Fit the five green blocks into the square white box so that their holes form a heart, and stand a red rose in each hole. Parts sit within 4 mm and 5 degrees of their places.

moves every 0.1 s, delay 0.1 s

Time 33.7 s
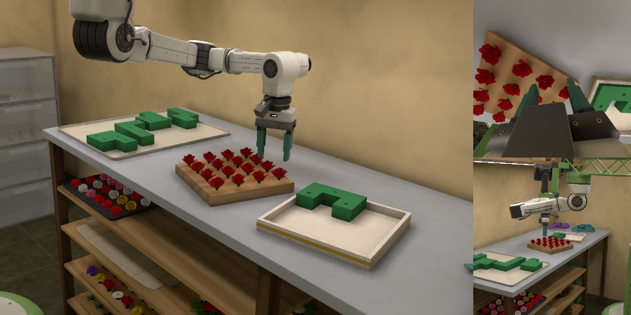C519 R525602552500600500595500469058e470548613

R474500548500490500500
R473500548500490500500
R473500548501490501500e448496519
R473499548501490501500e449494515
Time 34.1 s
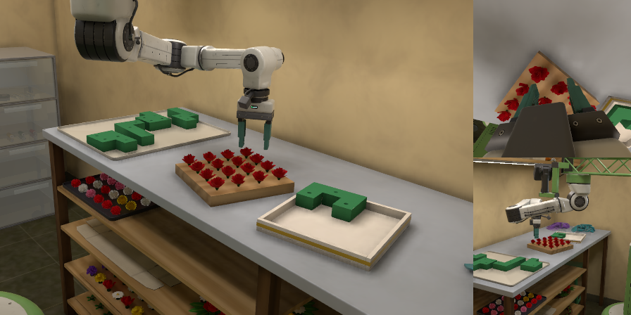C519 R513602573501600500599499483058e447549622

R472499547500490500500e447496511
R471500546500490500500e448498507
R471500546500490501500e450497504
R471500546500490501500e452496501
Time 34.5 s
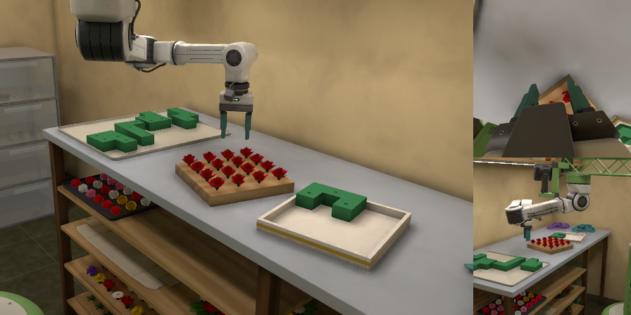C519 R500602593500600499600500498058e424547625

R471499546500490500500e453496498
R470499546501490500500e455496496
R469500546501490500500e458496494
R469500545500490500500e462498492
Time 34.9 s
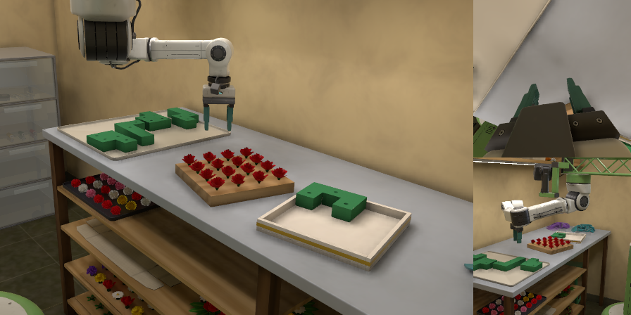C519 R486602612500600500599500513058e404546623

R468499545500489500500e465497491
R468500544500489500500e468496491
R467500543501490500500
R467500543501490501500
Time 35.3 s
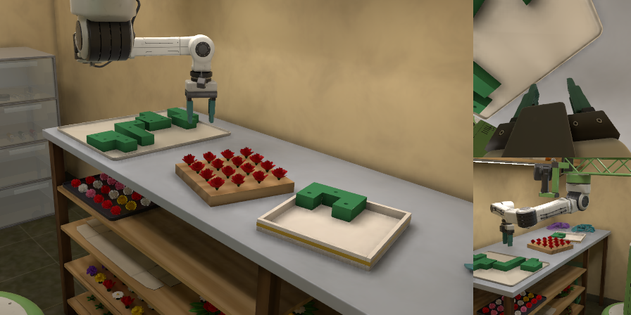C519 R472602631501600500596499529058e390545618

R466499543500490501500
R466500543500490500500e481495492
R465500542500490500500e483494493
R465499542501490500500e487497494
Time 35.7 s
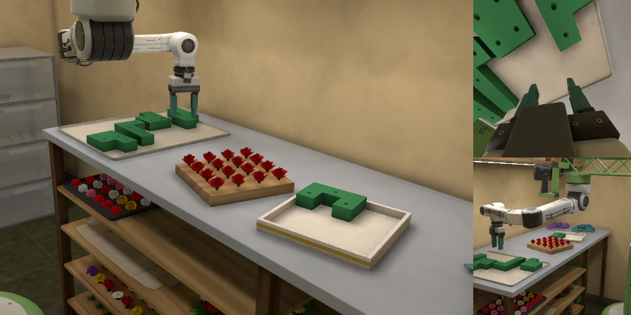C519 R456602650500600499590500543058e382543614

R464499542501490500500e489496495
R464500541501490500500
R464500540500490500500
R463500540500490500500
